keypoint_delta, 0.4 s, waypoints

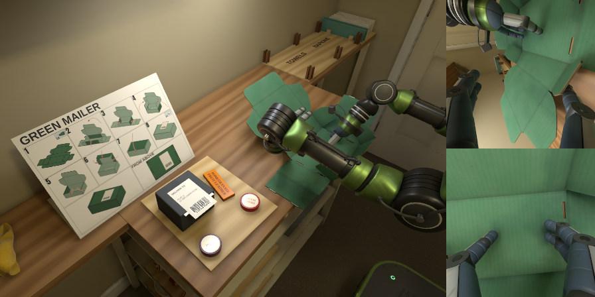R 379 698 781, -23 94 26, 66 -4 75, 77, tips 0 -47 145, 12 46 147, -12 47 146. L 222 598 722, 53 41 74, -41 89 -19, 126, tips 0 76 145, 12 -74 147, -12 -74 146. Base. Camera 720, 1 68 73, 100 -1 0

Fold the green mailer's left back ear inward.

R500513500497501497503501503t500494500i500500500m500494502 L553480553479519476453529537t500498502m500500500 B500501500
